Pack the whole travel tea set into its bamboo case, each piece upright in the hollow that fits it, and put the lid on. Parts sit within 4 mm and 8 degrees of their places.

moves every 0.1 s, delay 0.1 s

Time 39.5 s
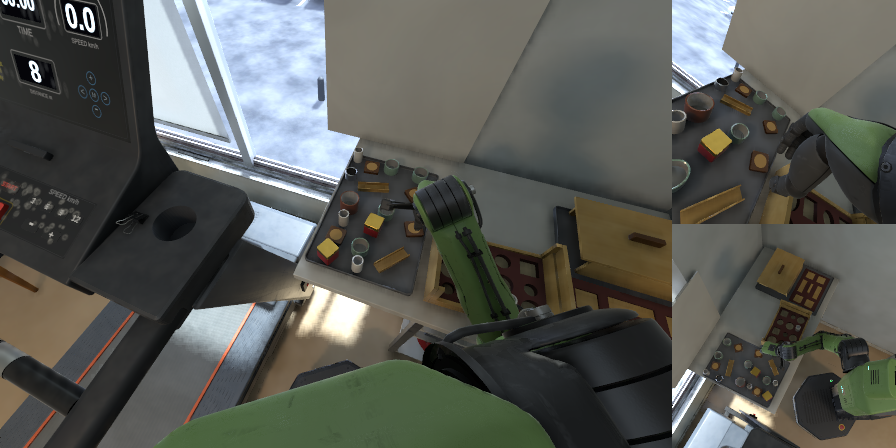C557 R552631344507600501530497595033t515523625i524571625m507571625r490540566e579625271

R500520500e500519500
R500524500e500522499
R500523500e500522499
R499518500e499521502
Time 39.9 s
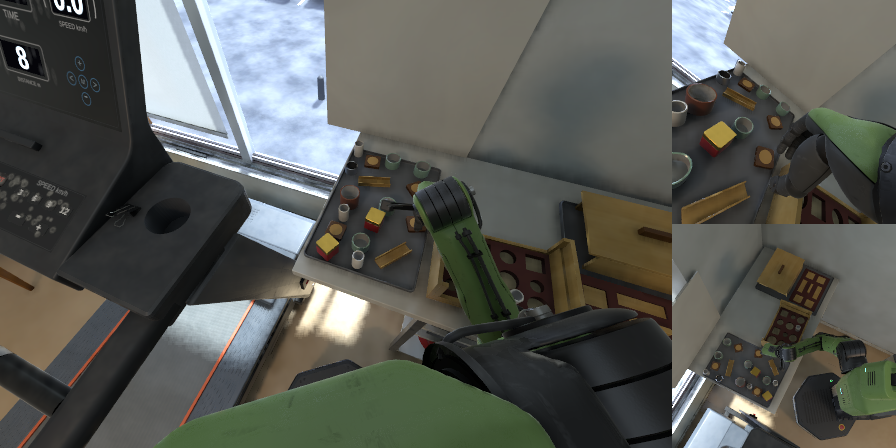C557 R553632344507600501530497595033t515523625i524571625m507571625r490540566e579625270

R499510500e499514502
hold
hold
hold
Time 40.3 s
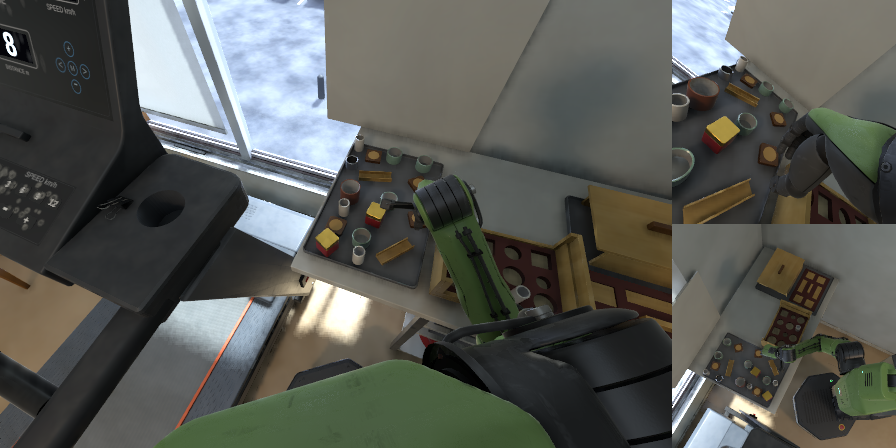C557 R552630344507600501531497595033t515523625i524571625m507571625r490540566e579625271

hold
R500500501
R500498509
R499496520
R499501536
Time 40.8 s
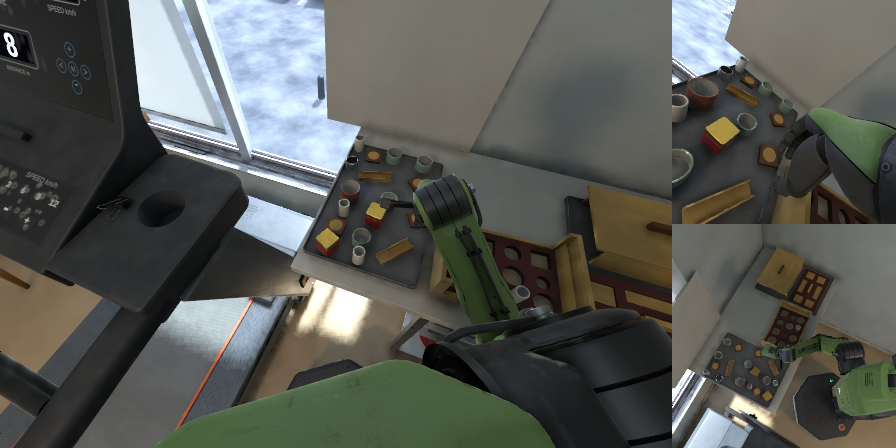C557 R552630345507600501531497595033t515523625i524571625m507571625r490540566e578625272

R499507550500500501500t500496500i500504500m499504500
R498512560499500502500t500489500i500511500m499511500
R498513565500499502500m500510500
R499514566500498502500
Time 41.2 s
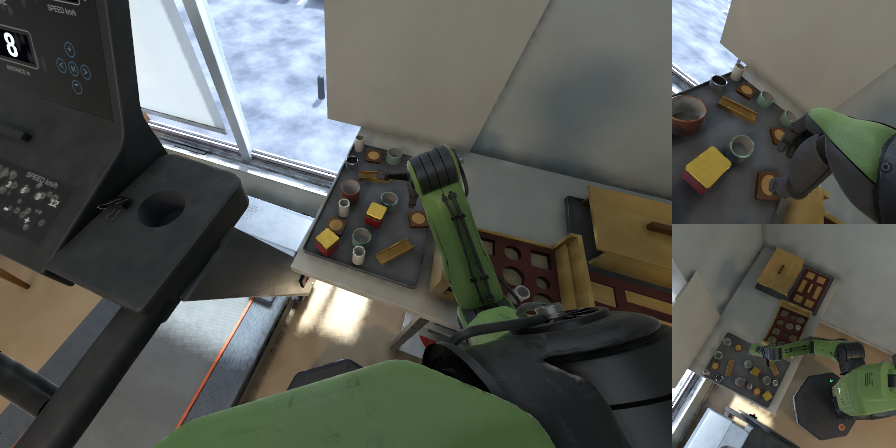C557 R552633364505600500531498595042t515519625i524576625m506576625r490540566e571624285

R499514566500498502500
R499514567500497502500
R499514566500497502500
R499513561501496501500
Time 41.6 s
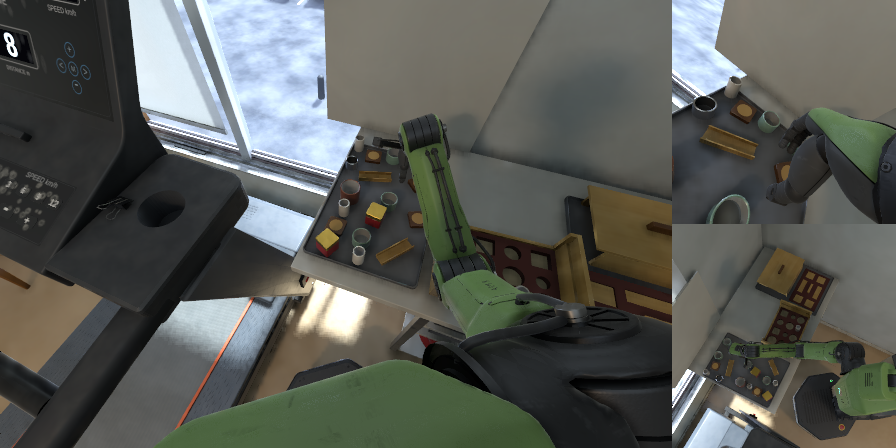C557 R551638392503600498528501596054t515512625i524581625m506582625r490540566e561616302

R500512554501496501500
R500511545502496501500
R500509536503497501500
R500506522502498501500
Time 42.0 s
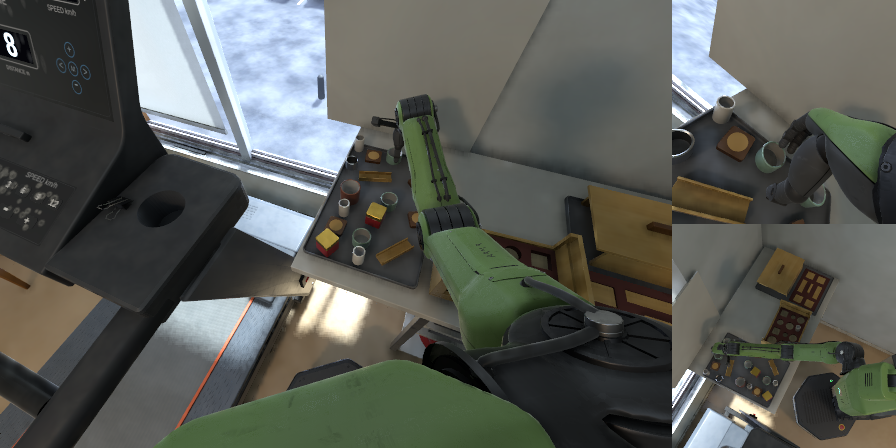C557 R550644414501600498523502597054t515512625i524581625m507582625r490540566e553602318

hold
R501500501
hold
hold
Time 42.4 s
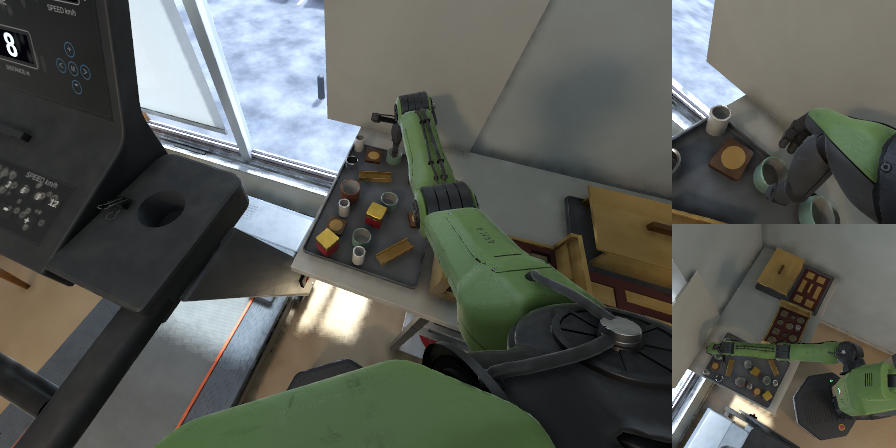C557 R549645420500600499521501598054t515512625i524581625m507582625r490540566e551596323

hold
R500504500
R501509500
R501513500500499500500
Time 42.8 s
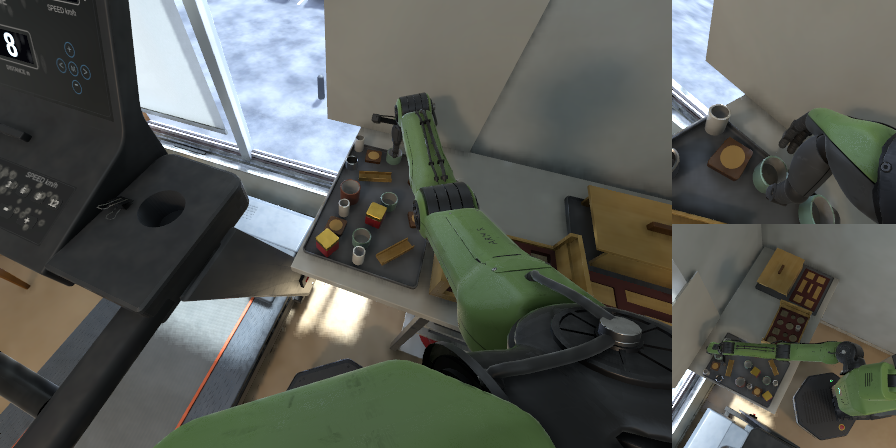C557 R550646420500600500521500598054t515512625i524581625m507582625r490540566e551596323

R500513500t500506500i500496500m500496500
R499512500t500507500i500495500m500495500
R500510499i500495500m500495500
R500506500501499500500t500505500i500495500m500495500
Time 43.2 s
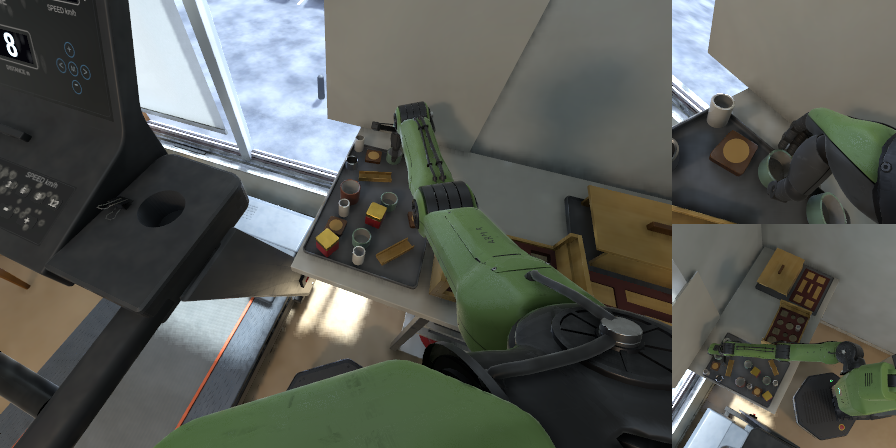C557 R550652420500600500520500598045t515518625i524577625m506578625r490540566e551596323

Ri500495500m500495500
R500501500500500500500t500502500i500499500m500499500
Rt500508499i499498500m500498499r500500499
Rt501514497i499496499m500495498r500500497
Rt501515497i499494499m500494498
